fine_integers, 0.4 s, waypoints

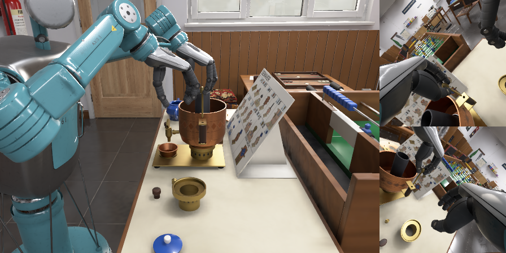R 539 -184 306, 8 4 -100, 94 34 8, 37, tips 15 21 124, 24 73 125, 7 73 125. L 602 -35 289, 8 -4 -100, -98 17 -9, 6, tips 15 -36 124, 24 -57 125, 6 -56 125. Base. Camera 592 -862 529, -3 92 -40, 100 3 -1
53856,-18433,30635,17820,25341,1138,3740,1508,2060,12406,2420,7331,12482,655,7269,12480,60155,-3520,28858,-19913,23748,-1230,574,1508,-3575,12420,2384,-5667,12539,620,-5631,12502,0,0,0

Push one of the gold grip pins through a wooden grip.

53884,-18436,30639,17822,25341,1137,3748,1527,2091,12410,2417,7337,12480,653,7273,12477,60346,-3626,28828,-19908,23743,-1245,0,1508,-4022,12320,2278,-5271,12351,619,-5481,12452,-8,0,0
